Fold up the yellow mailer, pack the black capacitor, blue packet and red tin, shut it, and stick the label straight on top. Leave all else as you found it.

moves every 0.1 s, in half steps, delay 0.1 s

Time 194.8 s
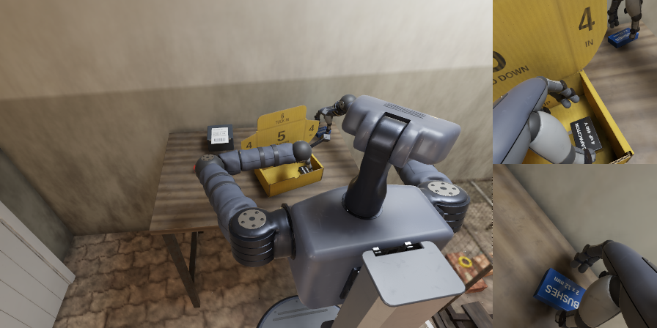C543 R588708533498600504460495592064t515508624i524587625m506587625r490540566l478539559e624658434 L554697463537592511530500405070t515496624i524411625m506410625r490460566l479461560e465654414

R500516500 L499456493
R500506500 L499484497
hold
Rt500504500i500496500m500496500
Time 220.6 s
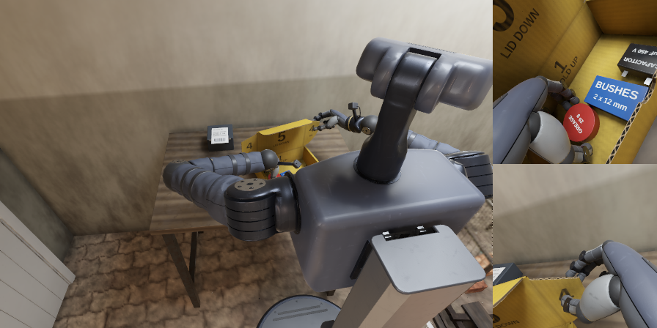C543 R567672490416554511507490599024t515527624i524566626m507566625r490540566l478539559e661654403 L521712455501600501482501402058t514489623i523414625m506417625r490460564l478461558e446643396

Rt500504500i500494500
Rm500495500
Rt500503500i500495500m500495500
Rt500503500i500495500m500495500
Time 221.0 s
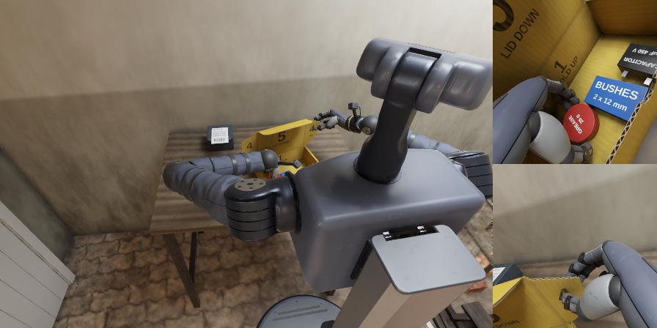C543 R567672490416554511507490599015t515531624i524561626m507562625r490540566l478539559e661654403 L521712455501600501482501402058t514489623i523414625m506417625r490460564l478461558e446643396

Rt500503500i500494500m500495500
Rt500504500i500494500m500495500
Rt500504500i500494500m500495500
Rt500504500m500495500
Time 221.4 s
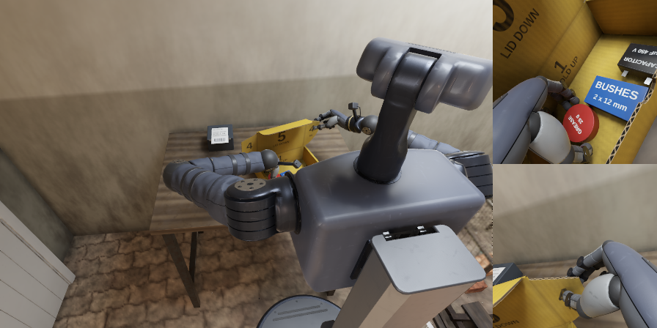C543 R567672490416554511507490599005t515535624i524553626m507555625r490540566l478539559e661654403 L521712455501600501482501402058t514489623i523414625m506417625r490460564l478461558e446643396

Rt500502500m500496500
Rt501507498i498495498m499498499
R498504504t502516494i497491496m499495496r500500497l501501498
Rt502522491i497490495m499492495l501501497
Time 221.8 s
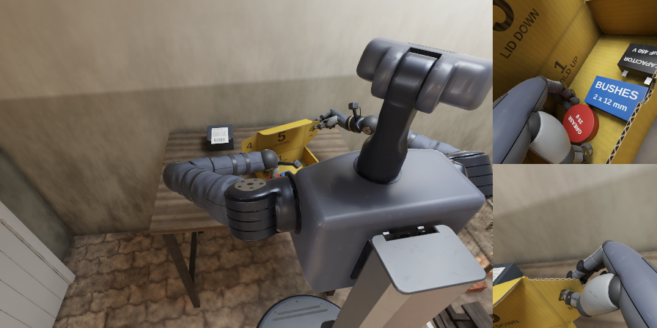C543 R567672490416554511507490599000t515536624i523550625m506553625r490540565l478539559e661654403 L521712455501600501482501402058t514489623i523414625m506417625r490460564l478461558e446643396

Ri498491496r500500497
Ri498490496m499491495r500500497l501500498
Rr500500497l501500498
Rl500500498
R499502502500502500500r500500497l500500498
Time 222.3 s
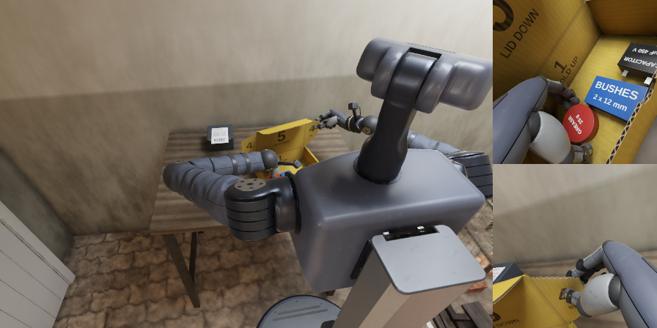C543 R567673490416554511507490599000t515538624i525550625m506552625r490540561l479540555e661654403 L521712455501600501482501402058t514489623i523414625m506417625r490460564l478461558e446643396

R499504487499512502500
R501506472499524502500r500501497l500501498
R498506464499528502500
R493504465498528504500e476560455
